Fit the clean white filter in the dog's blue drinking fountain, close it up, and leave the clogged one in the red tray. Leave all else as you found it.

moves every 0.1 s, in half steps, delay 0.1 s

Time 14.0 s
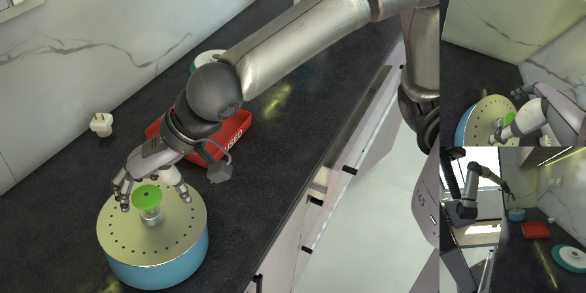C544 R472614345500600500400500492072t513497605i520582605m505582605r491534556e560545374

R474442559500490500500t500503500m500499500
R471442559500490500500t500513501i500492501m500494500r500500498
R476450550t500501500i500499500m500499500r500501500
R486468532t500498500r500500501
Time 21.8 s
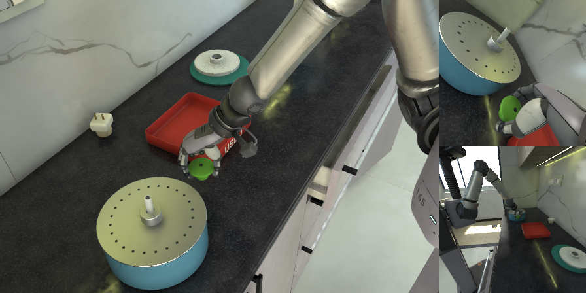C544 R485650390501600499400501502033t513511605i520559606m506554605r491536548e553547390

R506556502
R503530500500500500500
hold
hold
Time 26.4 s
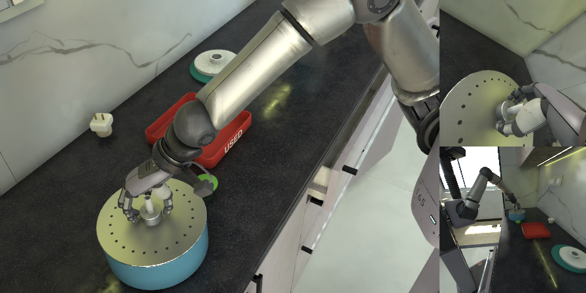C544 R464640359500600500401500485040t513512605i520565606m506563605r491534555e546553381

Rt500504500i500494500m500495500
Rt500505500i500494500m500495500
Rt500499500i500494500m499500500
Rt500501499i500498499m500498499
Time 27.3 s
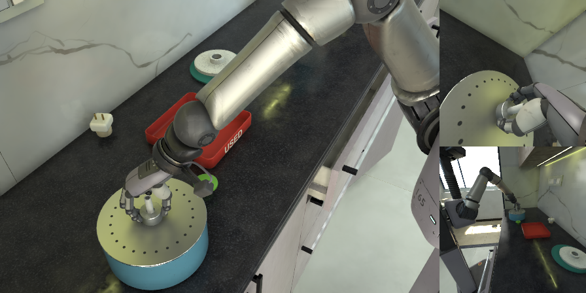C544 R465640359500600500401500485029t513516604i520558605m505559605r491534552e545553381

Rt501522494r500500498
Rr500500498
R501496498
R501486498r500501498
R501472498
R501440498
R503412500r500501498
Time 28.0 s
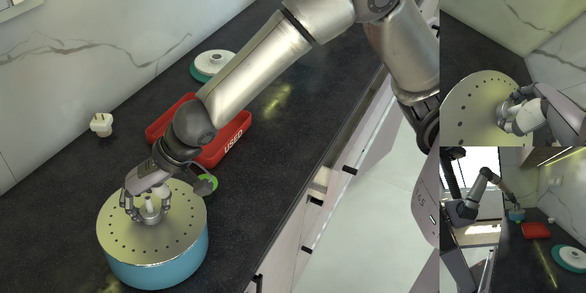C544 R464639359500600500401500485029t513516604i521557605m505559605r491534549e546553381

R500394503t502525493i498488497m500487496
R495392509500502500500t502528491i498486496m500486495
R473404532500506500500t502530489i498485495m500484494r500501499
R448420558500512500500
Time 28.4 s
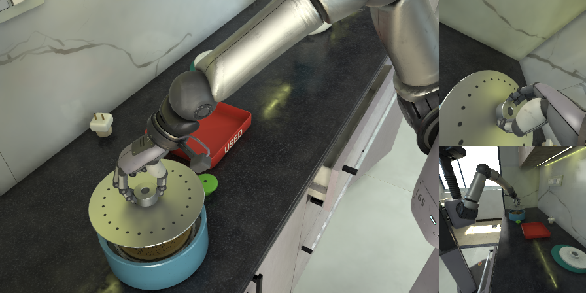C544 R464625359500600500401500485029t513516604i520557605m505559605r491535547e551549385

R425444586500516500500t503530490
R411466603500520500500
R407494610500520500500
R407516610500520500500
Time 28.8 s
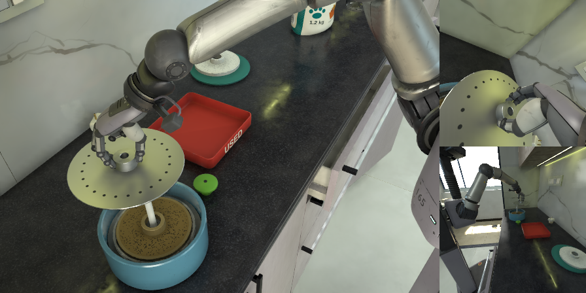C544 R454615370500600500400500492028t512517604i521557605m506559605r491536547e547551391

R411544605502520501500
R416566599502520501500
R428590586502516501500
R439608572502514501500
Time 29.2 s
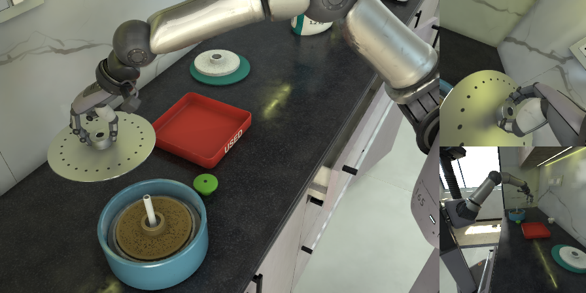C544 R440620387500600500400500503028t512517604i521557605m506559605r491536547e536562396

R454626555502510501500
R465634541502508501500
R478636529
R487628518502504501500
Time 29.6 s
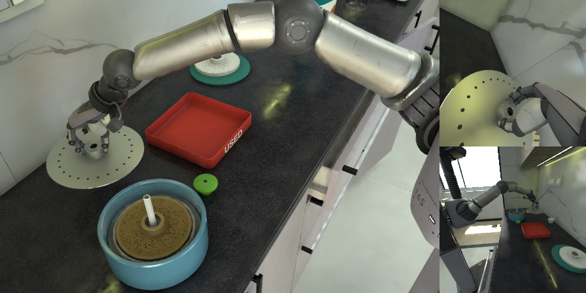C544 R431639397500600500400500510028t512517604i521557605m506559605r491536547e526576399

R495604509t505530490
R500574503
R501540498
hold
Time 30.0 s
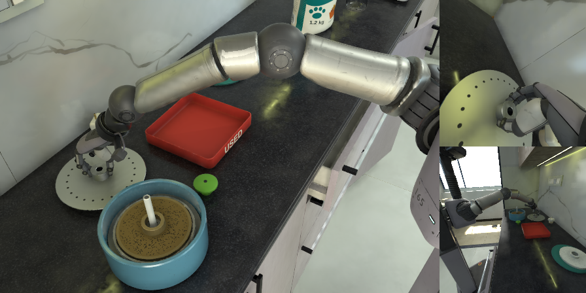C544 R429657400500600501401500512028t513516604i521557605m506558605r491536547e522587399

hold
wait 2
Rt501516496i498493498m499492497
Rt500501500i500499500m500499500
Rt500499500i500501500m500501500
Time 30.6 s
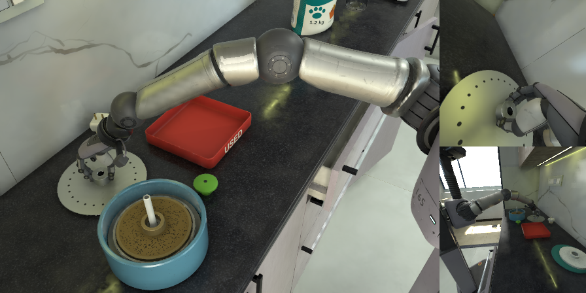C544 R429659400500600501401500512029t514516604i521557605m506558605r491536547e522588398

R501496498t500498500i500503500m500503500
R501494498t500497500i500504500m500504500
R501490498t500494500i500509500m500508500r500499502
R501476498t500488500i500515500m500514500r500498505
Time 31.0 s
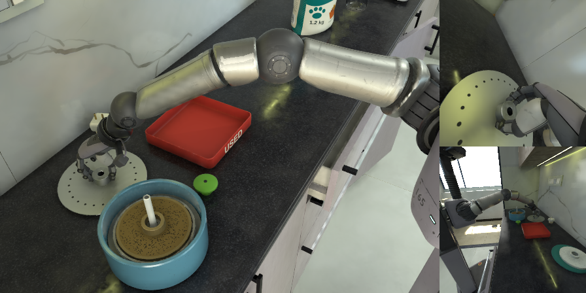C544 R429659400500600501401500512035t514513604i521560605m505561605r491536547e522588398

R505460497t499492500i499512500m500511500r500498506
R513440488500498500500r500499505
R525428474500496500500r500500504
R543422450500492500500
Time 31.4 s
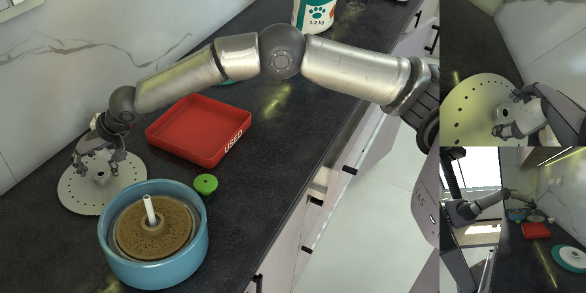C544 R429655399500600501401500511058t513504605i520574605m505574605r491534553e523585398

R562424429500488500500i500501500r500500502
R576430413500484500500t500501500
R586438405500482500500e562404474
R590448400500482500500
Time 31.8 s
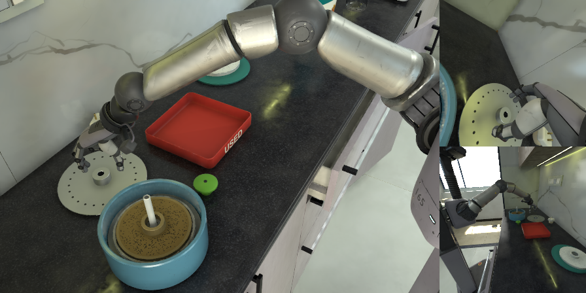C544 R437643390500600500400500506058t513503605i520575605m506574605r491534555e529571395

R592456397500480500500
R593464393498480499500
R593472393498480499500
R587486400498482499500
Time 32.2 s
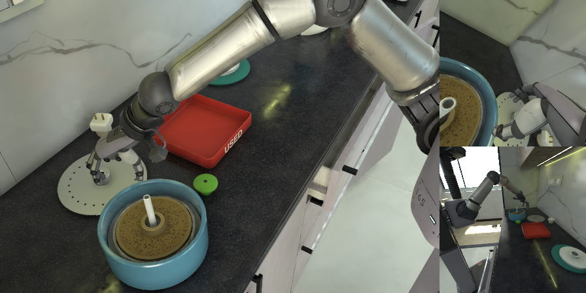C544 R450636375499600500400499496058t513504605i520575605m506574605r491534556e539558390

R578502414501484498500
R554520439
R534530463
R514528483
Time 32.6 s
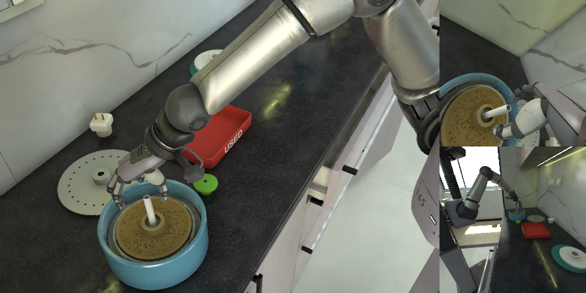C544 R463635361500600500401500487058t513504605i520575605m506574605r491534556e546552383

R505516494500498500500
hold
hold
hold
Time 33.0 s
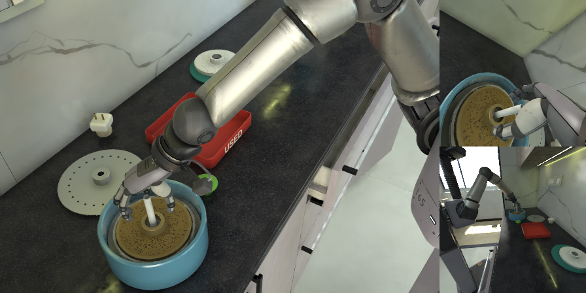C544 R464639359500600501401500486058t513504605i520575605m506574605r491534556e546553380

hold
hold
R501514498t500505500i500495500m500495500
R503530500
R503544500t500505500i500495500m500495500
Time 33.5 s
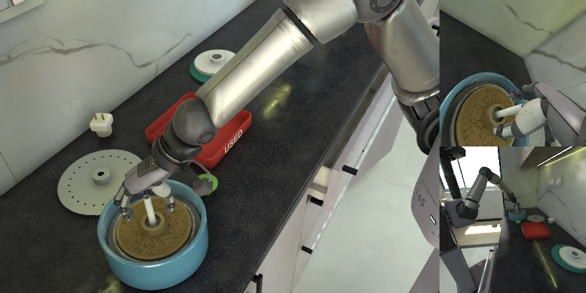C544 R464640359500600501401500485054t513506605i520572605m505572605r491534556e546553380

R501546498t500504500i500495500m500495500
R501534498t500504500i500495500m500495500
Rt500504500i500495500m500495500
Rt500504500i500495500m500495500
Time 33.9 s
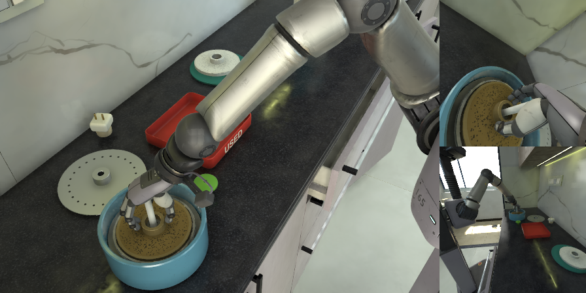C544 R464646359500600501401500485042t513511605i520566605m505566605r491534556e544555378

Rt500504500i500495500m500495500
Rt500499500i500495500m500499500
R501500498t500506500i499497500m500497499
Rt501519496i499493498m500492497r500500498
Rt502529492i498488497m499487495
Rt502523495i499491498m500490497r500500497
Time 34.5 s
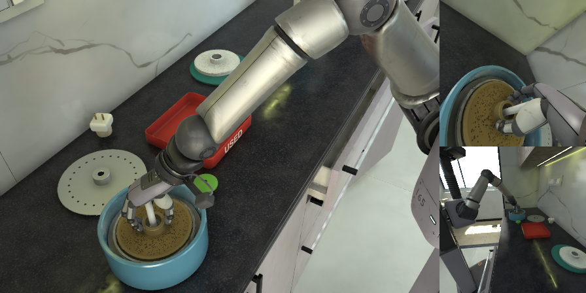C544 R465647359500600501401500485037t513513605i520562605m505563605r491534555e543556378

Rt502522495i499488498m500488497
Rr500500498
Rr500500498
hold
Rr500500498
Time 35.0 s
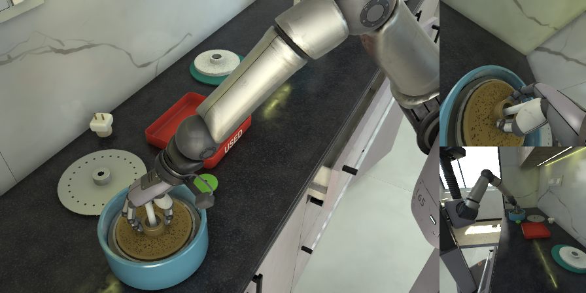C544 R464647359500600501401500485035t513514605i521561605m505562605r491534551e543556378

R501498498
R501488498r500501498
R501474498
R501444498
R503414500r500501498
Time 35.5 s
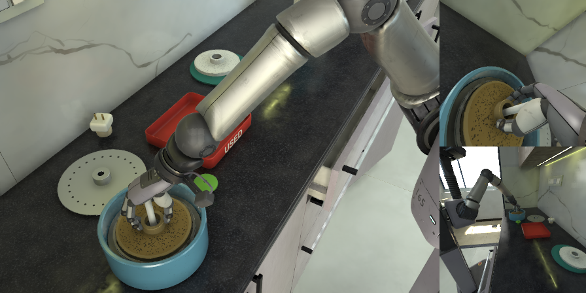C544 R464645359500600501401500485035t513514605i521561606m505562605r491535549e544555378

R503386500
R503376500
R505386510498500499500t502526493i498487497m500487496
R506410524t502529491i498486496m500485495
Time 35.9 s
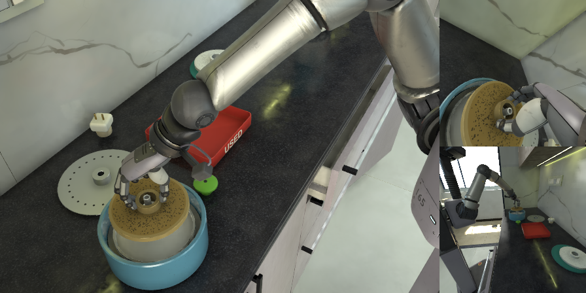C544 R465629359500600501401500485035t513514605i521561606m505562605r491536547e549550383

R513442558t502532490i497484496m499484495
R519468592t502531490
R526492621
R529510637
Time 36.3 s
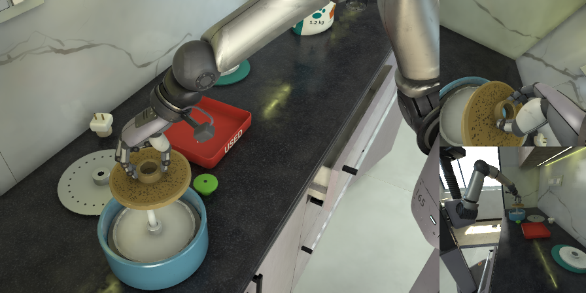C544 R466619368500600500401500486034t513515604i520561605m504562605r491536547e554546391

R532524642
R532532642
R532536639
R530540638
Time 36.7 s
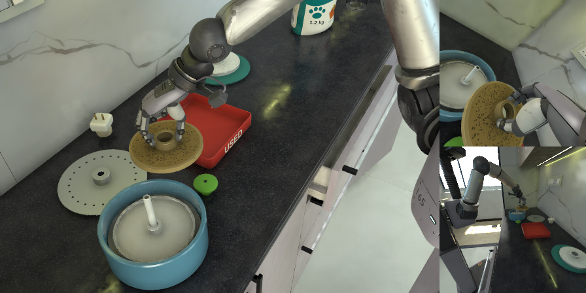C544 R471623390500600500401500485034t513515604i520562606m504562606r491536547e559546406

R530544638e527534604
R529548637e527540604
R530554635e527548601
R530558632e526554596
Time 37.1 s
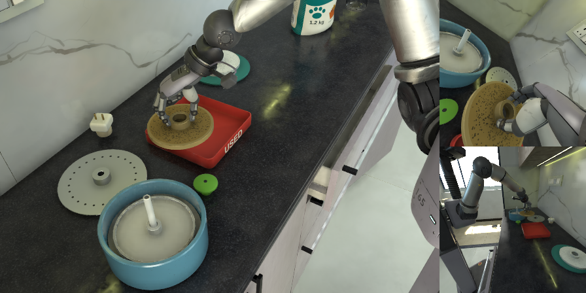C544 R475630412500600499401500485034t513515604i520562606m504562606r491536547e563550422

R528564628
R526570621
R521578599
R516584571
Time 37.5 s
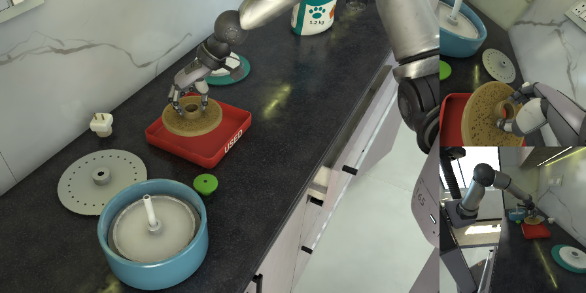C544 R479640432500600499401500485034t513515604i520562606m504562606r491536547e567559437

R510586540
R506582518
R503568505
R502548501
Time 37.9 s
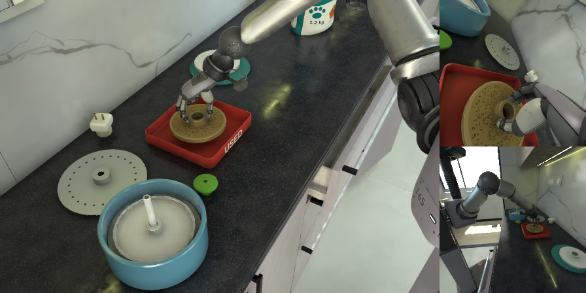C544 R481653440500600500401500485034t513515604i520562606m504562606r491536547e566567444

R501526498
hold
hold
Rt501531490m501484494
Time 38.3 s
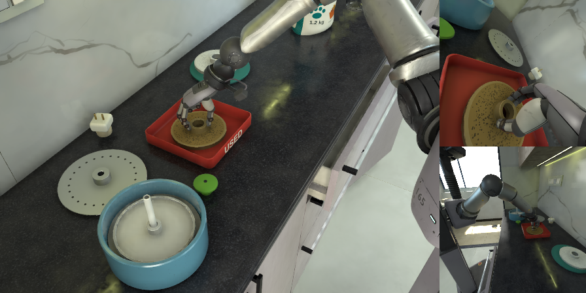C544 R481658440500600500401500485034t513515604i520562606m504562606r491536547e563570444

hold
hold
Rt500516497i499492498m500492498
Rt501500500i499500500m499500500
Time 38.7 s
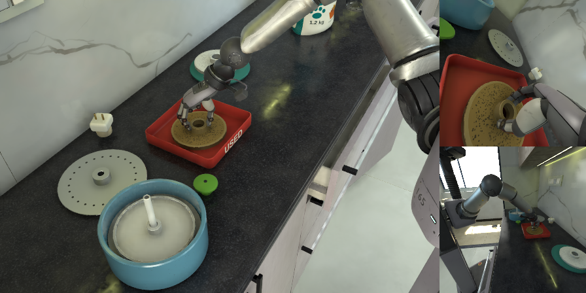C544 R481658440500600500401500486034t512515604i520561606m505562605r491536547e563570444

R500498497t501499500i500502500m499501500
Rt501498500i500503500m500503500
R500496497t501497500i500504500m500504500
R501490498t500493500i500507500m500508500r500499502
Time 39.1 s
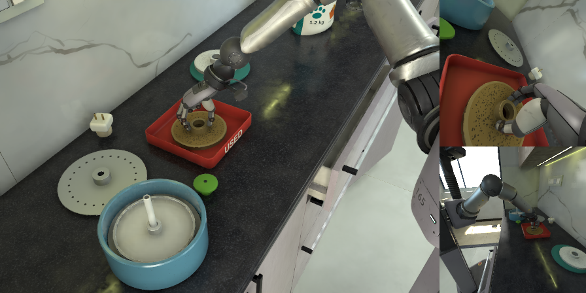C544 R481658440500600500401500486040t513512605i520564606m504565606r491536547e563570444

R501476498t500491500i500510500m500510500r500499504
R502460501t500493500m501507500r500499504
R502446510500504500500t500497500r500499505
R505438528500512500500r500499504
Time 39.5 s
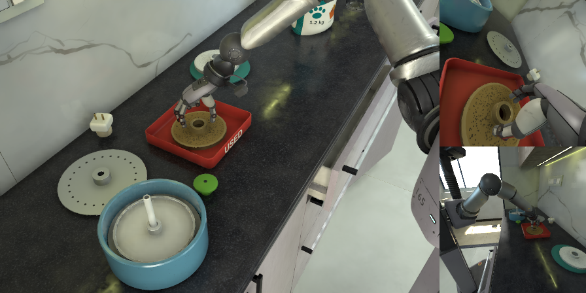C544 R481654440500600500401500485058t513504605i520574606m505574606r491535551e564569444

R509444557500524500500r500499504
R515456588500536500500
R518472609502544501500
R520484622500548500500
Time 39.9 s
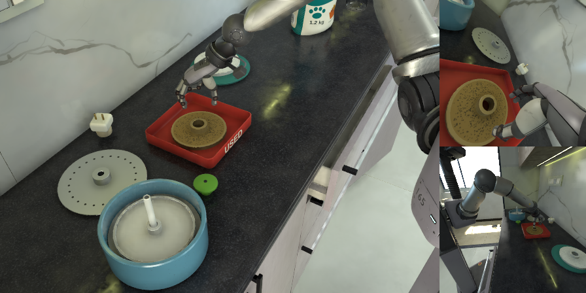C544 R482646449500600500400500498058t513503605i520575606m505574606r492533555e568565443

R520492625500548500500
R520496625500550500500
R522500626503550500500
R522502626503550500500
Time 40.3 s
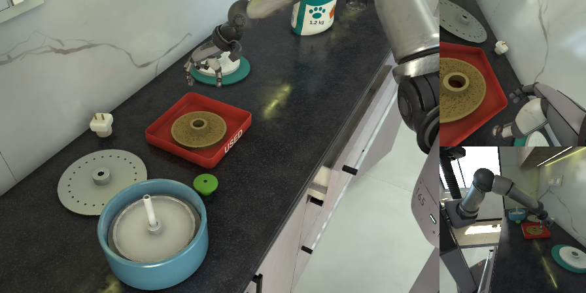C544 R485645469500600499403500524058t513503605i520575606m505574606r492533555e569565443

R522504626503550500500e479522509
R520506625500550500500
R520508625500550500500
R522510626500550500500
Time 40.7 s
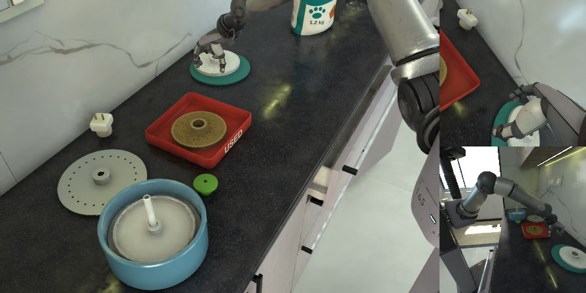C544 R488646488500600499413500549058t513503605i520575606m505574606r492533555e567567444

R520510625503550500500
R520512622503548500500
R517510604503540500500
R515508581502532501500
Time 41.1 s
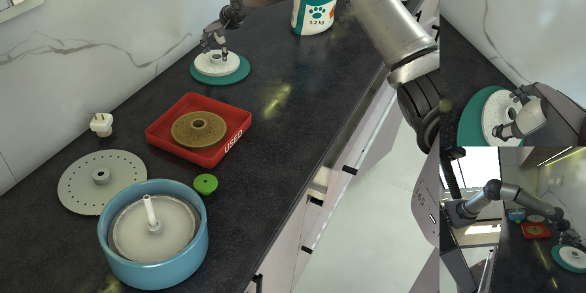C544 R491648508500600499429501571058t513503605i520575606m505574606r492533555e561574446

R510504550502520501500
hold
hold
hold
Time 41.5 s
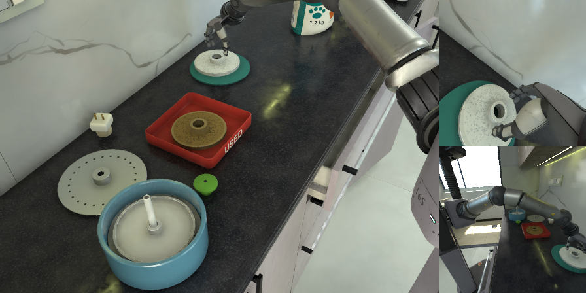C544 R493649517500600500438500578058t513503605i520575606m505574606r492533555e558581448

R501498498
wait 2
R497512500t500504500i500496500m500495500
R493528502
R492544504t500504500i500496500m500495500
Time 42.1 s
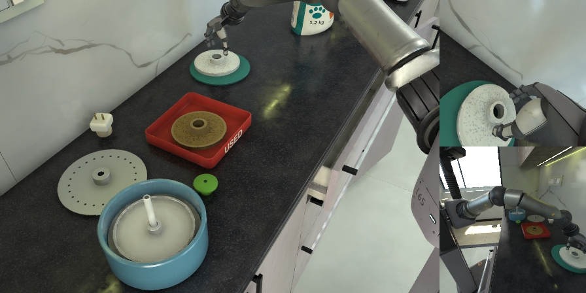C544 R493650517500600500438500578055t513505605i520573606m505572606r492533555e557581448

R495548503t500504500i500496500m500495500
R497536500t500504500i500495500m500495500
Rt500504500m500495500
Rt500504500i500495500m500494500
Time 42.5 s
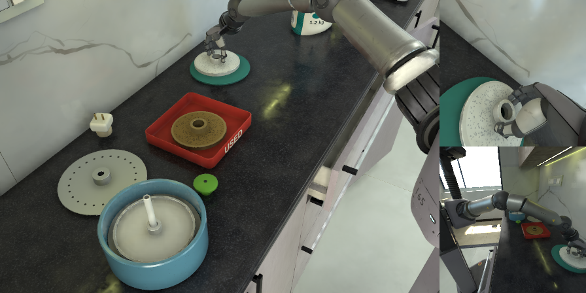C544 R492657518500600500438500578044t513510605i520567606m505566606r492533555e555586449

Rt500504500i500495500m500494500
Rt500504500i500494500m500494500
Rt500499500i500494500m500500499
Rt500502500i500499500m500498499
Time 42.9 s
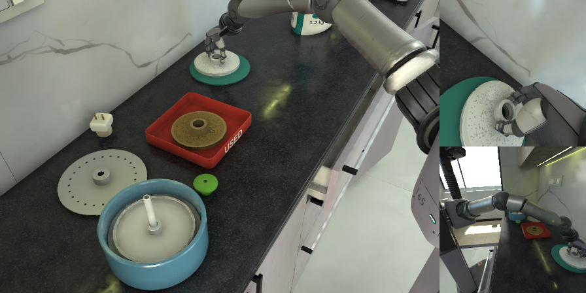C544 R491657518500600500438500578038t513511605i520562606m505562606r492533555e555587449

Rt501514498i499495499m500493498r500500499
Rt502525495i499491498m500488497r500500497
Ri499490497m500489496
Rt501524494i499488497m500487496
Rr500500498
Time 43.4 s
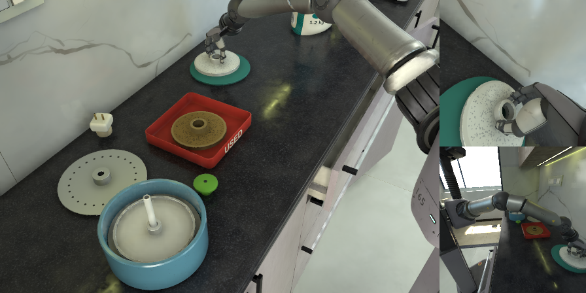C544 R491657518500600500438500578035t513513605i520561605m505561605r492534553e555587449

Rr500500498
Rr500500498
hold
Rr500500498
R501492498
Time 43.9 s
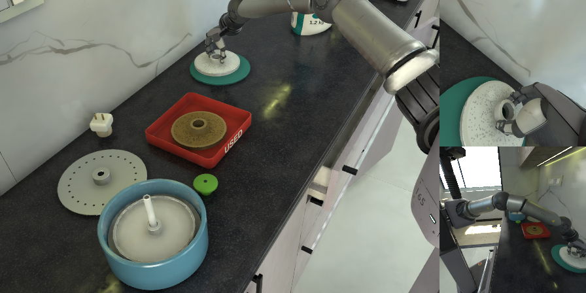C544 R491657518500600500438500578035t513513604i520560605m506561605r492533550e555587449

R501480498
R499460483500498500500r500501498
R492440457500494500500
R486428423500486500500
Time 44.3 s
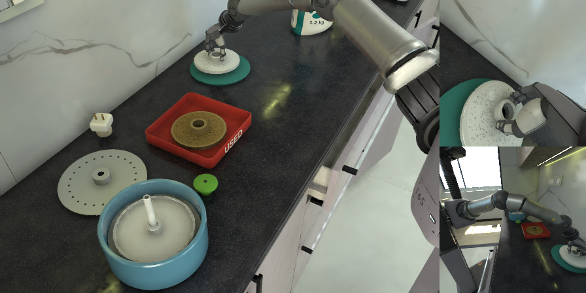C544 R491654517500600500437500578035t513513604i520561605m506561606r492534548e555586449

R484424395500480500500
R484428374500476500500t502523495i499490498m499486495r500501499
R483434362500476500500
R479442357500474497500r500501500
